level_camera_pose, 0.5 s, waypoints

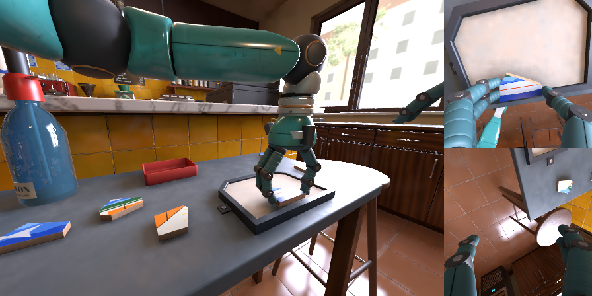R 390 26 240, 16 90 41, -22 -37 90, 126, tips 0 -75 146, 12 74 147, -12 74 147. L 128 146 273, -1 100 2, 97 1 25, 66, tips 0 47 146, 12 -36 147, -12 -36 147. Base. Camera 186, 0 21 98, 100 0 0
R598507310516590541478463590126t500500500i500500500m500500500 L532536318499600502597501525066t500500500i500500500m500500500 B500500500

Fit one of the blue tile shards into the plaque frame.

L532539318499600502597501525051t500490500i500508499m500509499
